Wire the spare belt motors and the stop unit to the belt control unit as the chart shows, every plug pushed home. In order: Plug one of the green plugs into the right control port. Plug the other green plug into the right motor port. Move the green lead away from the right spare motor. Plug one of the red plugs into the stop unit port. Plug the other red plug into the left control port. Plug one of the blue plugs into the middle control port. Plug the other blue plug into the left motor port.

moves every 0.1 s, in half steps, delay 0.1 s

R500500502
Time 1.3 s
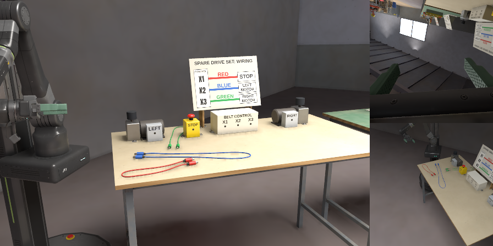C515 R400549502593507535464529589110e345473543

B500498501
B501494505
B502487511
B503480516
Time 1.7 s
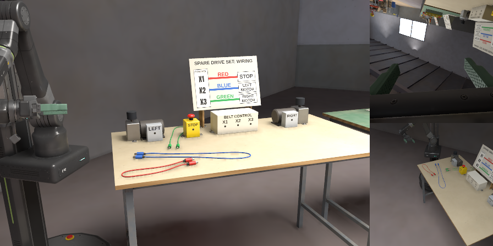C515 R400549501593507536463529588110e345473542

B505474521
B506469527
B507463532
B508457536
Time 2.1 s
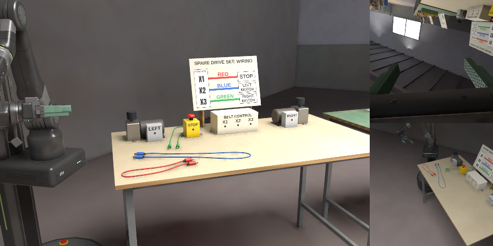C515 R405549495590507543457529586110e347473533

B509452540
B510447544
B511443548
B512439551
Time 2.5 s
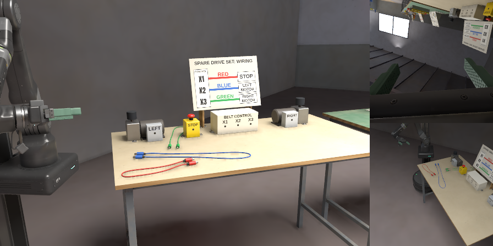C515 R415549483584507553447529580110e353473515

B513436554
B514433556
B515431558
B515429560
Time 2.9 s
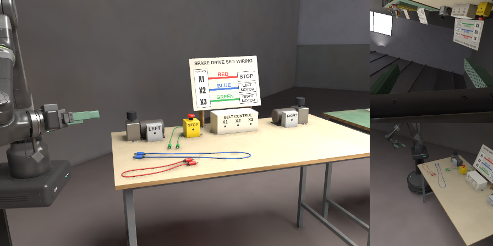C515 R430549470574507567435529570110e363473492

B515428561
B516428561
B516428561
B515428561
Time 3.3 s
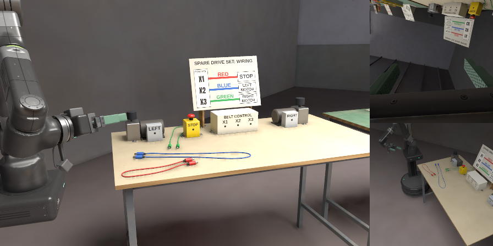C515 R448549459561507579423529557110e379473468

B515429560
B514431558
B514433556
B513436554
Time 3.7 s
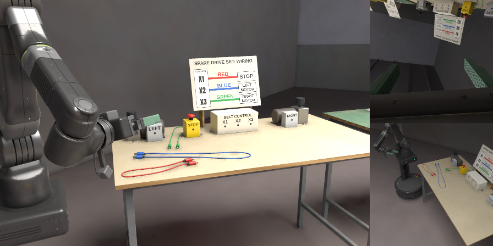C515 R469549451546507588414529543110e398473448

B513439552
B512443548
B510447544
B509452540
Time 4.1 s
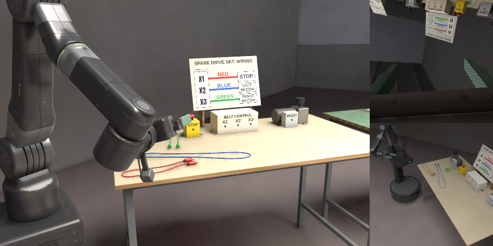C515 R487549448532507594409529529110e418473434

B508457537
B507463532
B506468527
B504474521
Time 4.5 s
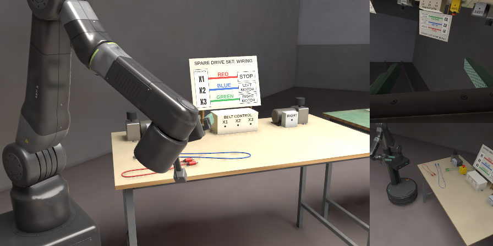C515 R499549448522507597406529519110e433473426

B503481516
B502487511
R497498503 B501493506
B501497503
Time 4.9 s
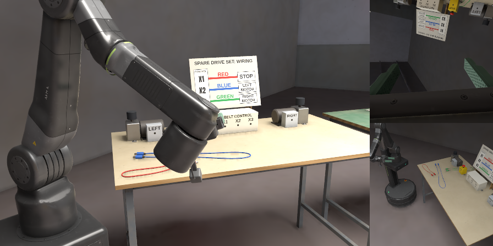C515 R504549448518507598405529515110e441473423

B503496504
B506491507
B509486512
B512481516
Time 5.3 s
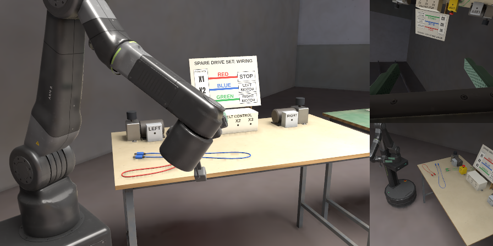C515 R507549449516507598405529514110e444473422

B515477520
B518473523
B521469527
B524465531
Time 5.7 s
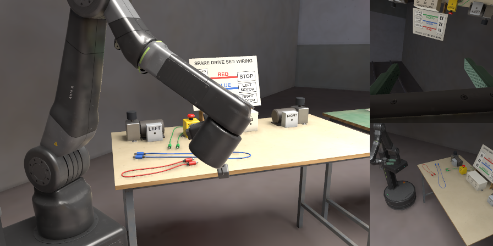C515 R518549453510507599405529508110e455473422

B526461534
B529457537
B531454540
B533452543
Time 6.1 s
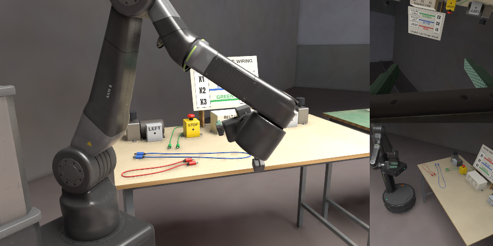C515 R536549461500507600404529498110e475473424

B535449545
B537446547
B539444549
B540443551
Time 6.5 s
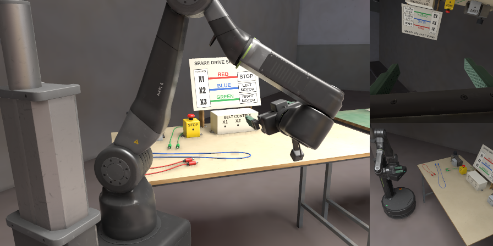C515 R557549475486507599405529485110e502473430

B541441553
B542440554
B543439554
B544439554
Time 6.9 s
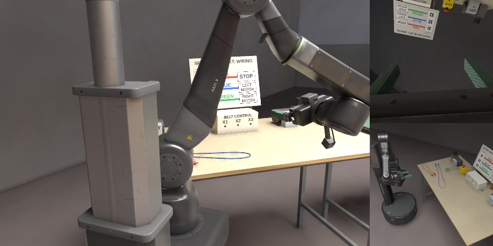C515 R579549495470507595409529470110e531473442

B544438555
B543438555
B542439554
B542440553
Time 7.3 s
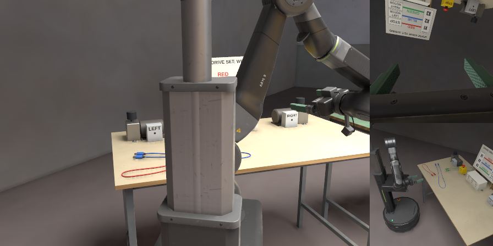C515 R598549519455507589415529455110e559473458

B542441552
B541442551
B539444550
B537446548
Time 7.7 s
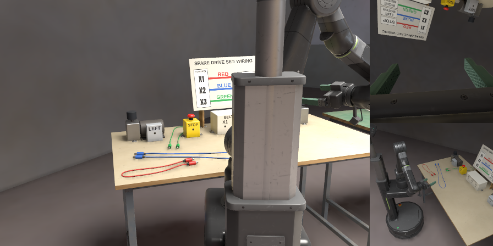C515 R613549544442507581423529443110e584473479

B535449545
B533451543
B531454541
B529457538
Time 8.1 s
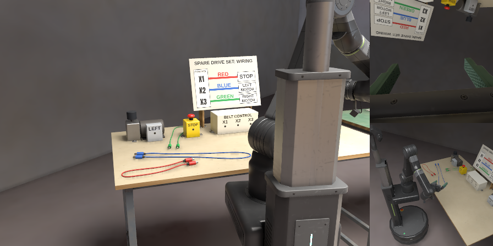C515 R622549567432507573432529433110e602473499

B527461534
B524465531
B521468528
B518472524
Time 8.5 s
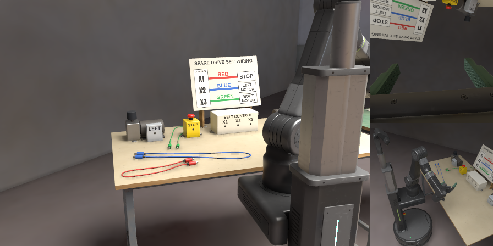C515 R626549585425507565439529426110e615473516

B516477520
B513481517
B510485513
B506490508
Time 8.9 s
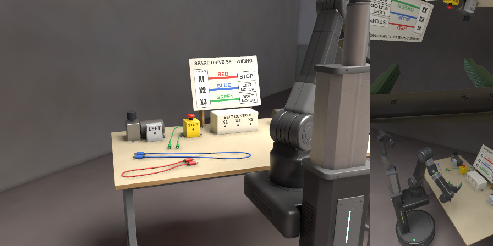C515 R628549596421507561443529423110e621473527

B503495504
hold
hold
hold
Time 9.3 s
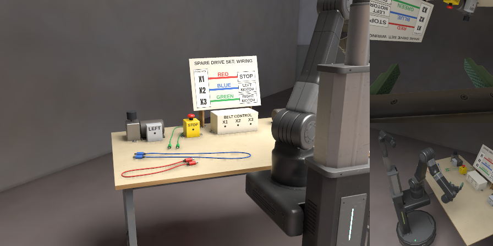C515 R628549598420507560444529422110e623473530

hold
R487514501493496495494
R473530503486490492489
R462542505479486488500
R457552505477484482494
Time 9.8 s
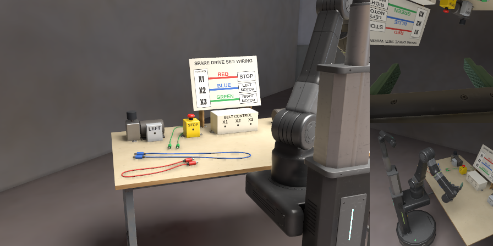C515 R626552598419512557447526419099e622473532

R457556501476482480500
R460556498474480477494
R465554497475480475500
R467552496478480474495
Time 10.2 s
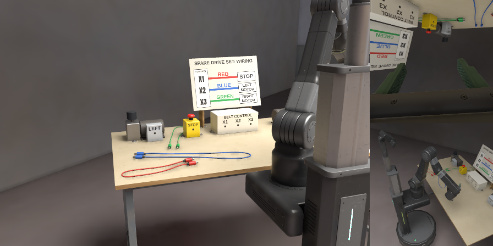C515 R617564599415533542462517409087e618473536

R471550493480480475500
R475550493480482473494
R479548494484482470500
R481544495486480471494
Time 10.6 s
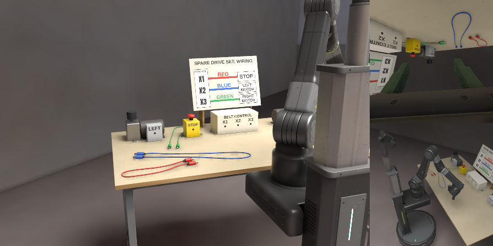C515 R611575598419553523478508403076e614474541

R484540496486480469500
R490538498489480468495
R491534501493480469500
R495530502493478469494
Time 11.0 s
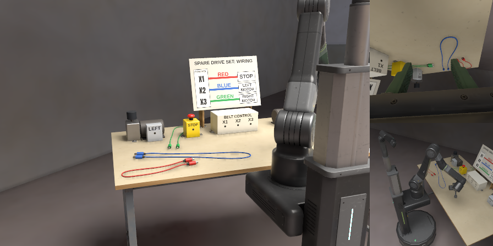C515 R608585597431572505494502400065e608474545

R497528507495478468500
R498524512498478467494
R497520514500478468500
R497518518503478469494
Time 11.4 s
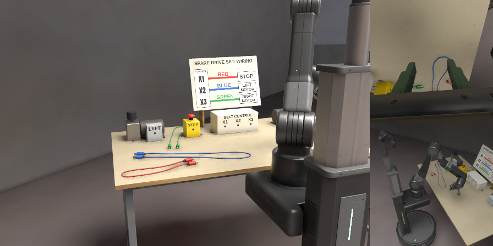C515 R608591599449586492510497401053e602474548

R498514523505478470500
R496510526505478470495
R492506531507476471500
R491504535511476472494
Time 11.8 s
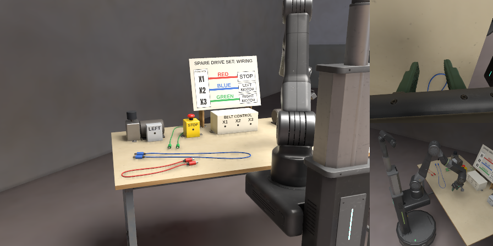C515 R607594604472595488526496404042e595474550

R487500538513476473500
R482496540512474475495
R478494545514474475500
R475492548516474476500
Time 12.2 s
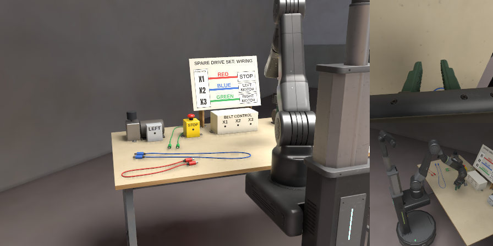C515 R605595612493599493543496410031e588474551

R469488548515472478500
R462484548516472480500
R455484549518472481500
R451482550520472482500
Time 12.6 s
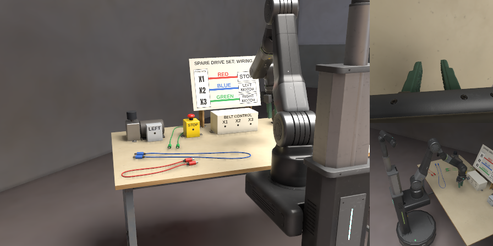C515 R598592623510599504560497420031e582474551

R445480547519472484500
R444478545518472488500
R449482538515476489500
R458486527512482492500
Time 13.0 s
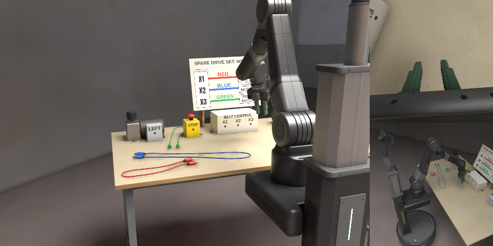C515 R587588634519596520575499434031e575474550

R476492512508490497500
R492496503
R501498498
hold
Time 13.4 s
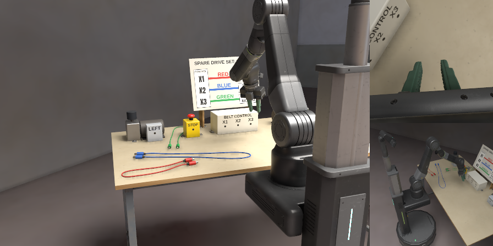C515 R581587638521594527581500441031e573474550

hold
hold
R501498496
R501496496
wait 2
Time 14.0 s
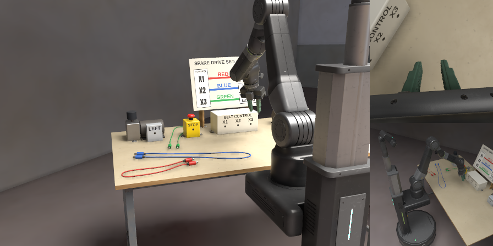C515 R581587638520594528581500441031e573474550

hold
R493498497500490500500
R480500497500478500500
R472500496500470500500
R468498494497464501500
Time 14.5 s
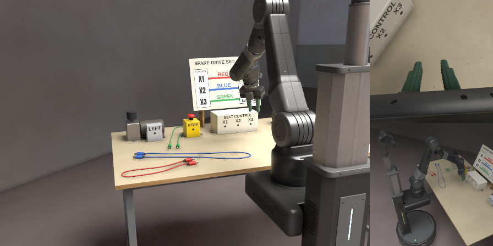C515 R579587637518594529585500447031e573474549

R464498495497462501500
R464500495499462502500
R464500493499462502500
R464500493500464500500
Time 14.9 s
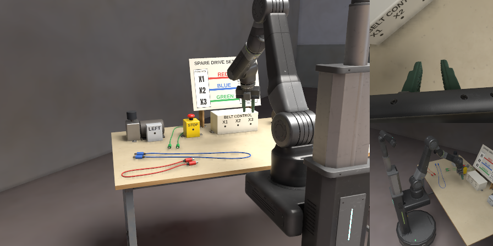C515 R571587637509594532596500472031e572473547

R464500495498464499500
R464500495497462501500
R464500493497462501500
R464500493500462500500
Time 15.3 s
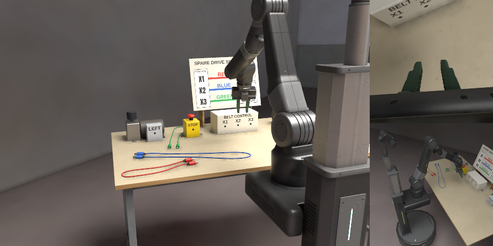C515 R563587636500595532600500500031e571473546

R464500493500462500500
R464500493498462499500
R464500493498464499500
R464500493497464501500
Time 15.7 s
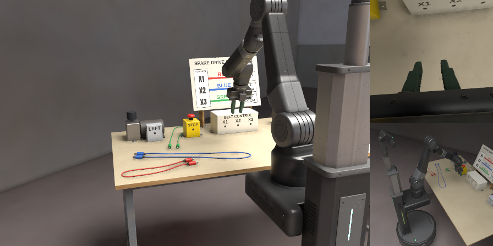C515 R556587634492595530596499528031e570473546

R466500493497462501500
R467500491498462499500
R465502491498462499500
R465500491500462500500
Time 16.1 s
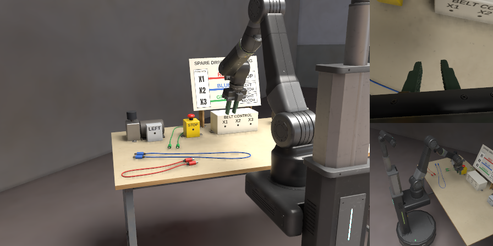C515 R548588633485596525585500553031e569473547

R465500491500462500500
R467500491498464499500
R467500491498464499500
R467500491500462500500
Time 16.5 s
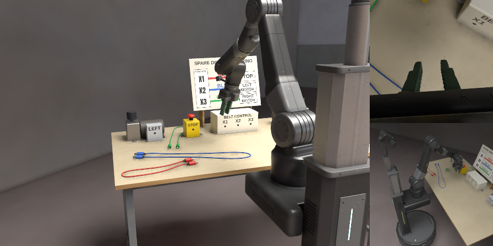C515 R540588631479596519567500575031e567474548

R465500491500462500500
R467502491499462497500
R467500491499464497500
R468500490498464499500
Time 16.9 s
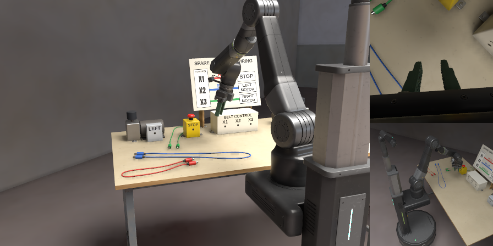C515 R533589630475596512543500590031e564476550

R467500491500462500500
R469502492500462500500
R467500491500462500500
R468500490501462498500
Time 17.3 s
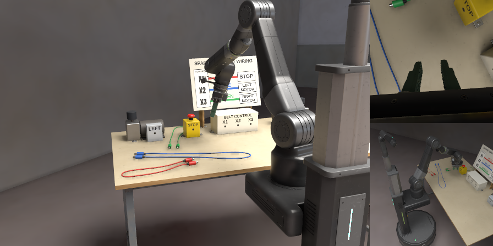C515 R526589628474596504516500599031e561478553

R469500490501464498500
R469500492501464498500
R469500492500462500500
R469502492500462500500
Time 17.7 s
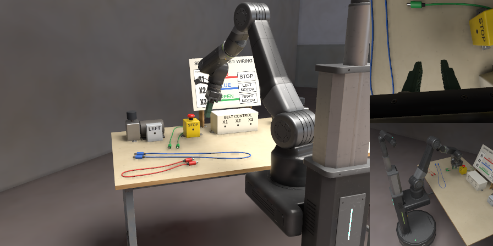C515 R519589627475597498489500599031e557480555

R471502493501464498500
R469500490501464498500
R469500490501462498500
R469500492500462500500
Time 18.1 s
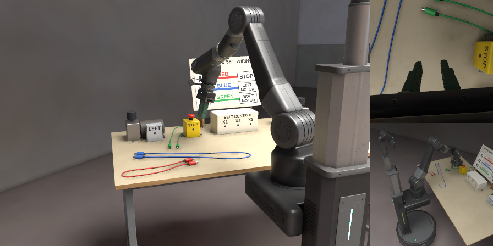C515 R512590625478597491462500592031e553483557

R469502492500462500500
R471500493501464498500
R471500493501464498500
R469502492500462500500
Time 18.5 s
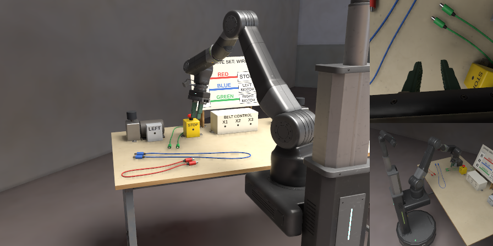C515 R505590624482597485437500578031e548486558

R471502493502462501500
R471504493503462499500
R471508493503464499500
R471514493500464500500
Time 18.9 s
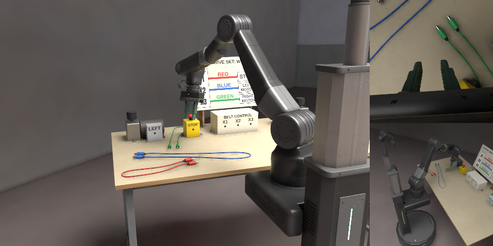C515 R498591622488598482418500557031e542489560

R471518493500462500500
R472524494502462501500
R471530493502462501500
R471536493502464501500
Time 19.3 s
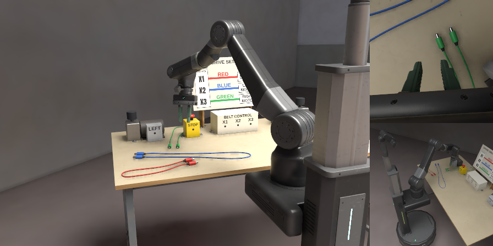C515 R491595621493598480405500532031e536494561

R472538496502466501500
R476538495502468501500
R480530497502474501500
R487522495502480501500
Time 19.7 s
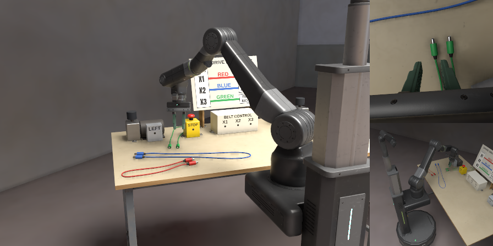C515 R485604620499598480400500506031e529500563

R495510496500490500500
R501502498
R502498501500500500500
hold
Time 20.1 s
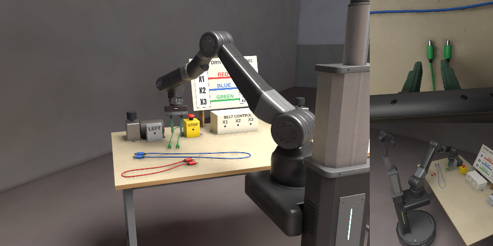C515 R483607620501598480400500497031e527503564

hold
hold
R503496499
hold
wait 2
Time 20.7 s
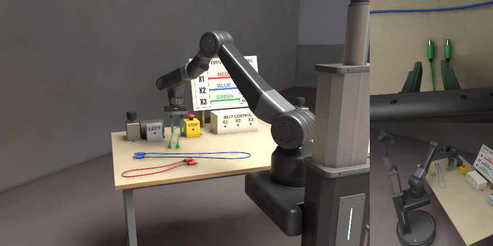C515 R483607620501598480400500497031e527503564

R504518495500504500500
R504540489502508501500
R506554485500508500500
R505554482500508500500
R505546487
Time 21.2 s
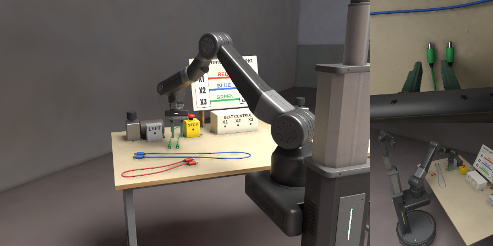C515 R483614618500598480400500501031e526505565

R504534491
R502526494
R500522494
R501512496
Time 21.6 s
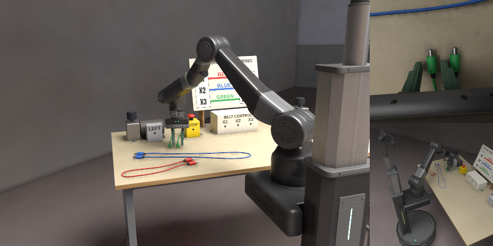C515 R484623616500598480400500504031e524508566

hold
R503500499500502500500
R503500499500502500469
hold
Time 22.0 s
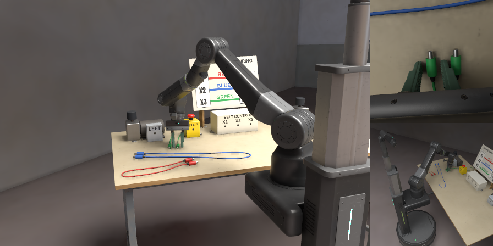C515 R484624616499598480400500504031e523508566

hold
hold
hold
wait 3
R503470499
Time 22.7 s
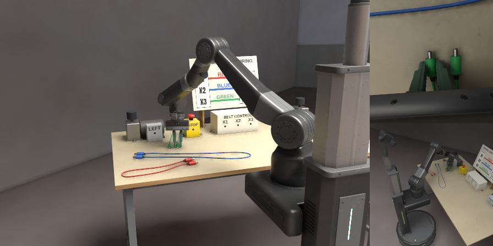C515 R484624616499598480400500504016e523508566

R504440500
R514422503502508501500
R526430506500520500500
R539454511500530500500
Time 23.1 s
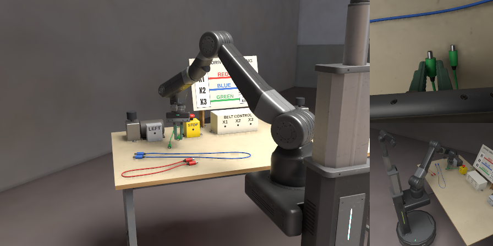C515 R485612617498598481400500509016e527503563

R546482514500534500500
R548496514500538500500
R549498517500538500500
R549498517500538500500
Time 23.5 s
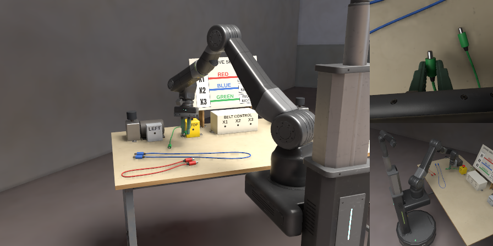C515 R494609620493598482406500535016e534497563

R550498515500538500500
R550498515500538500500
R549498517500538500500
R549498517500538500500
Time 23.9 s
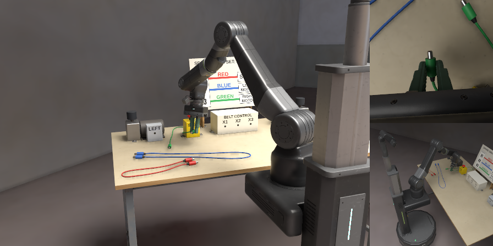C515 R505609624488598484420500560016e540494565

R549496517500538500500
R550496515500536500500
R550498515500538500500
R550498515500538500500
